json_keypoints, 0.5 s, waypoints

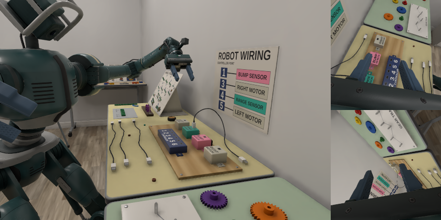R 406 -336 273, 61 52 -60, -72 5 -69, 56. L 462 327 283, 49 -58 -66, -76 -64 0, 57. Base. Camera 699 -526 359, -34 91 -24, 94 35 1
{"right": {"points": [332.4, -397.9, 345.3, 432.9, -337.6, 299.5, 378.2, -333.9, 247.2]}, "left": {"points": [403.9, 395.8, 361.5, 432.7, 301.8, 282.5, 491.7, 351.5, 282.6]}, "base": [0.0, 0.0, 0.000]}

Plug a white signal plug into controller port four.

{"right": {"points": [334.0, -408.0, 374.7, 430.8, -356.4, 312.9, 367.8, -320.5, 290.8]}, "left": {"points": [564.3, 347.8, 257.5, 585.6, 262.5, 167.5, 644.3, 310.1, 168.0]}, "base": [-0.1, 0.0, 0.000]}
